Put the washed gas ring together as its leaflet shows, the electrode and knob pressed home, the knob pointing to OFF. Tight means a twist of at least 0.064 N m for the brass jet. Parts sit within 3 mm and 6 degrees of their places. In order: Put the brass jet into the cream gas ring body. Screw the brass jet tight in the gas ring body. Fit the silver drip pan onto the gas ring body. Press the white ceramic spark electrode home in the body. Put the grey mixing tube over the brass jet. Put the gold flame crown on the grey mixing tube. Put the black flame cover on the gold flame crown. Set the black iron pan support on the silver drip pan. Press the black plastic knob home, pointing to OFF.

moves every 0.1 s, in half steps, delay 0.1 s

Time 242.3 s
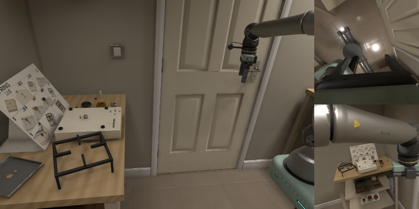C527 R617585501500600500525500597110e654514420

hold
R500496500
R500482500e500482500
R500466500e500464500
R500456500e500456500
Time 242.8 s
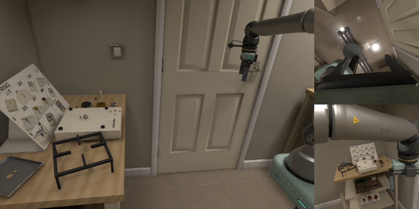C527 R617581501500600500525500597110e654510419

R500450500e500458500
R500452500e500460500
R500458500e500460500
R500460500e500460500
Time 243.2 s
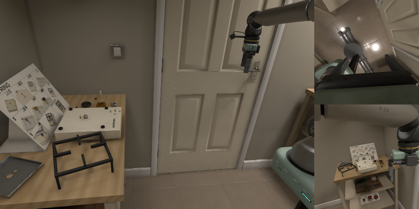C527 R617570501500600500525500597110e654501419

R500462500e500460500
R500468500e500460500
R500482500e498468502
hold
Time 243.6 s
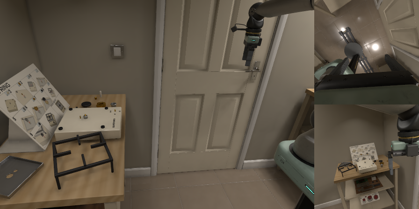C527 R617564501500600500525500597110e654492420

hold
R500500500
hold
hold
B503500496
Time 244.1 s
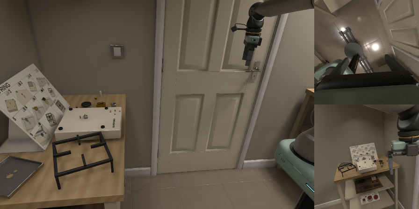C527 R617564501500600500525500597110e654492420

B510500487
B520500475
B530500463
B539501452
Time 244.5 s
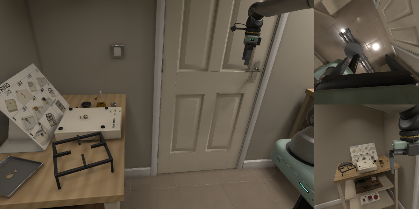C527 R616564504500600500532500595110e647492420

B547503442
B553505435
B557508430
B559512427
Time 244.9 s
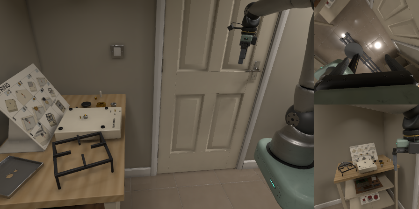C527 R614564508500600500550500587110e627492420

B559516426
B556519427
B552520431
B547521437
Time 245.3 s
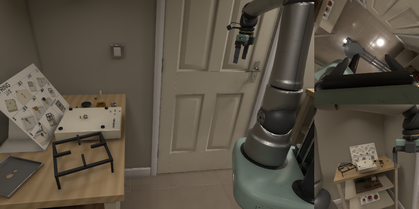C527 R612564508500600500568500573110e605492418

B539521444
B531518453
B523515464
B515511477
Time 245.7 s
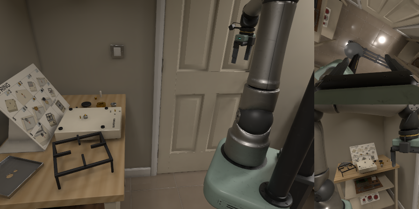C527 R611564504500600500578500562110e591492417

B507505489
hold
hold
hold
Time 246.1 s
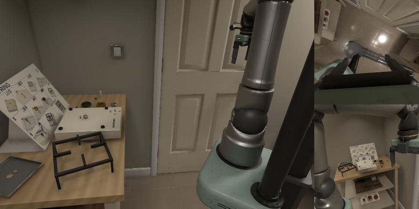C527 R611564504500600500579500561110e590492417

hold
hold
E504500
E522498
E547496
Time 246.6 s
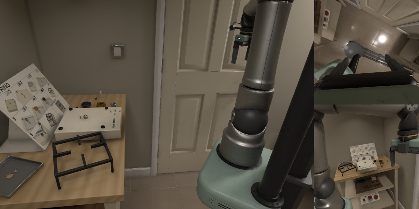C527 R611564504500600500579500561110e589492417

E565495
E561496
E540497
hold
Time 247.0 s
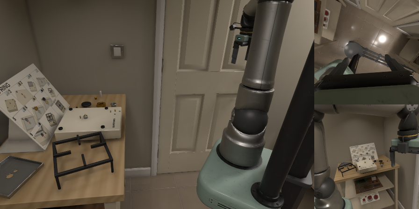C527 R611564504500600500579500561110e589492417

hold
hold
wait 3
R498500501
R491502508501496502500
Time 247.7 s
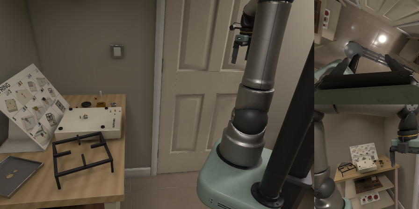C527 R611564504500600500579500561110e589492417

R474508522506490506500
R450516538510484510500
R423520554513476515500
R397524569519470521500
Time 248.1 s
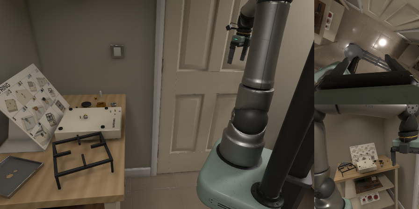C527 R603566510494600505573501568110e589493420

R371526577526466524500
R347524579530462529500
R325520580533462534500e497512543
R309516578535464537500e498516549
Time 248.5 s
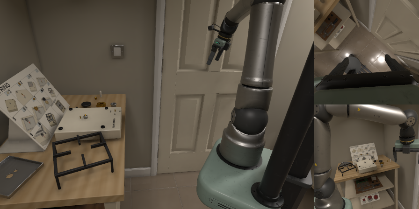C527 R572572526471594519551499586110e588495429

R299508568538466538500
R291502554539472540500
R294498543536480539500
R303498531534488536500
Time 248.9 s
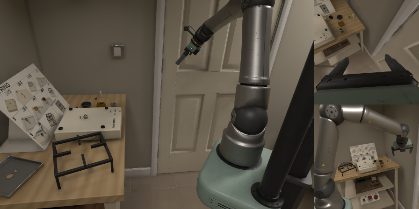C527 R526574539440573531532486594110e584500441

R317500515530496531500
R334506501521502525500
R352516488513508518500e476532551
R370530475504510511500e474532547
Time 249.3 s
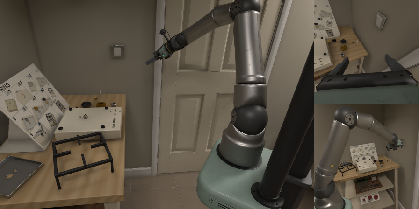C527 R487575541426552542534476591110e579506452

R385542458497510502500e474534547
R403552443490508494500e477536544
R418558430485504490500
R430562415479500484500
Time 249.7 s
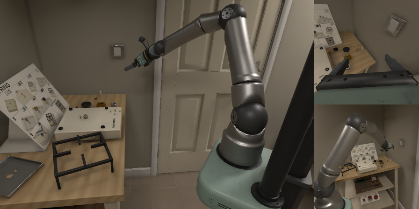C527 R464585530429555544540480589110e573514461

R442558407476496482500e480534533
R457554405476492482500e479528524
R465546403478488482500e481524520
R472538412479488484500e483522519
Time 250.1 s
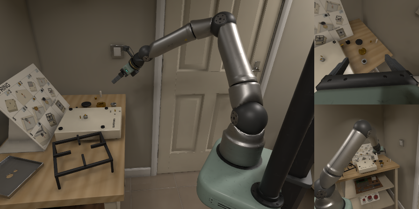C527 R452598509436571531534490593110e568520467

R479528424483488487500e487520517
R487518441487488489500e491516512
R493512460490492494500
R497504479495496499500
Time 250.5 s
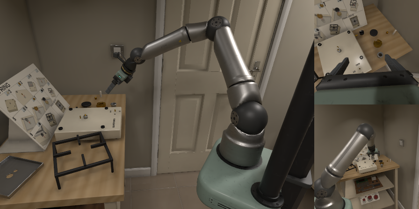C527 R448603494441579517525499597110e565523469

hold
hold
hold
R495500512500502500460
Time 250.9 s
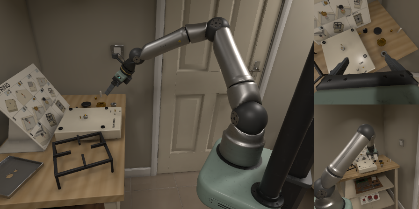C527 R448604492441580515524500597110e566523469

R489500525502504503460
R481500543502506508460
R473496562503508510460
R463496577504508511500
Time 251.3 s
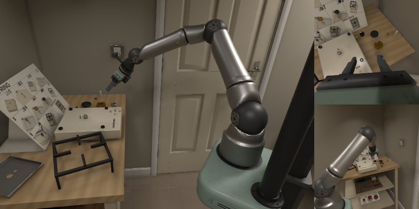C527 R444603501438577519529500596032e563527472

R456500581506510515500
R454512580505512516500
R450524573505512516500
R451540567507512517500
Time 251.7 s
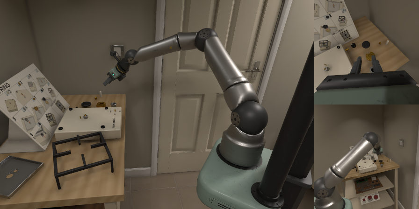C527 R433606519432569526536501593030e555538477

R453552562509512516500
R453560559509512516500
R453564559508512514500
R453564559508512514500
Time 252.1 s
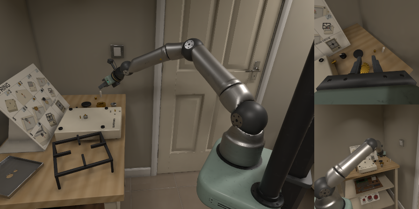C527 R422619532428559536544500590030e541549476

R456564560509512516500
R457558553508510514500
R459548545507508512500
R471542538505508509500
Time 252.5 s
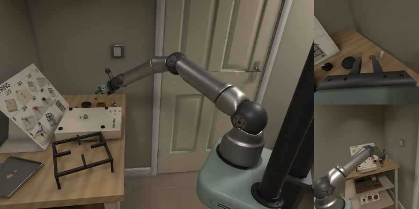C527 R413632543425550544551500586030e525565471

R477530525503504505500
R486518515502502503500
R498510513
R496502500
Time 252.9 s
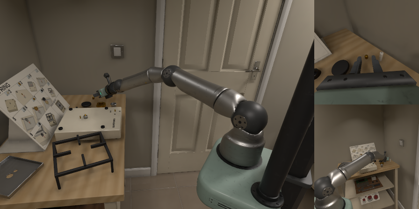C527 R410637547425547547553500585030e524576472

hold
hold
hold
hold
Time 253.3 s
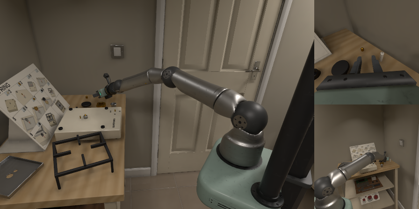C527 R410637547425547547553500585030e524577473

hold
R503496489499496498497
R507490473499490498500
R513482451499482498500
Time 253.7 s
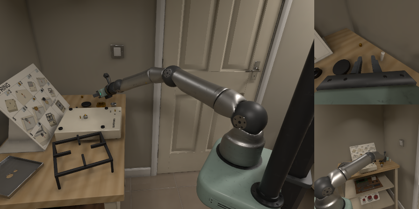C527 R411636544424547544550500587027e525573473

R517480430498476497500
R520476419497472495500e544430512
R521472412499468494500e535428501
R526470404499466494500e523420484
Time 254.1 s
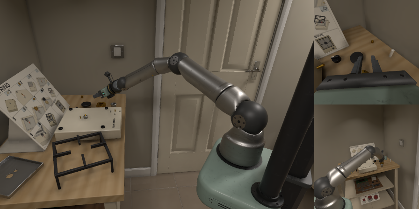C527 R415630528418550527531499595027e533557474

R529470398496464493500e517418474
R530468395498464492500
R530468395498466492500
R530468395498468492500
